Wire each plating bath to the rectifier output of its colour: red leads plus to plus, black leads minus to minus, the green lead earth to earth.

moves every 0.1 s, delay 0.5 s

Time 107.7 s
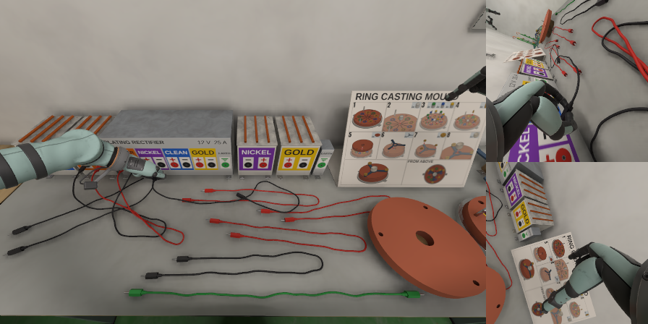C546 R602540323527596510464500593061t513489603i513589604m505537563e628522234 L431613346502594535400501505002t513471590i515452591m505462552e378548272 E500534

L500498506
L500498503
L500498501t501487493i503514490
Lt502484491i504516488
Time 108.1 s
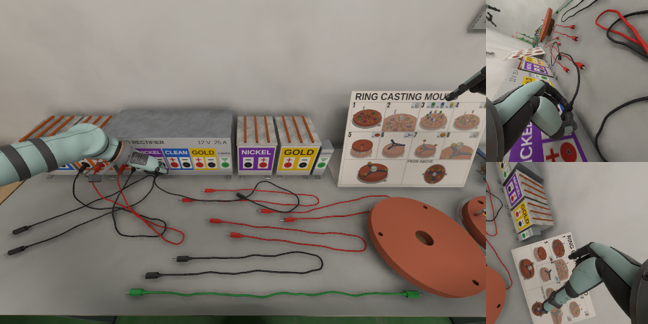C546 R602540323527596511464500593061t513489603i513589604m505537563e628522234 L432613351502594534400500505002t513471590i515452591m505462552e381550276 E500534

Lt502482490i504518486
Lt503479488i505520484
Lt503477485i505522481
Lt504475483i506523479
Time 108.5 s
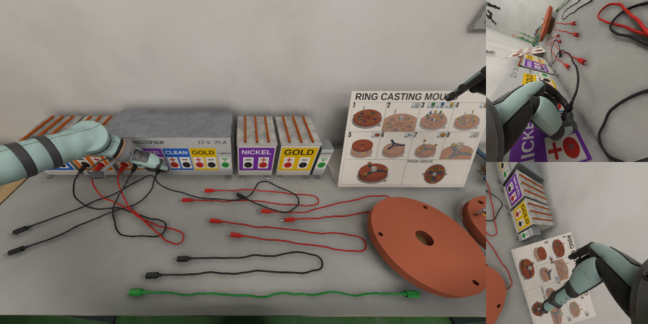C546 R602540323527596511464500593061t513489603i513589604m505537563e628522234 L432614353502594534400500505002t513472590i515452591m505462552e382551278 E500534

hold
hold
hold
hold
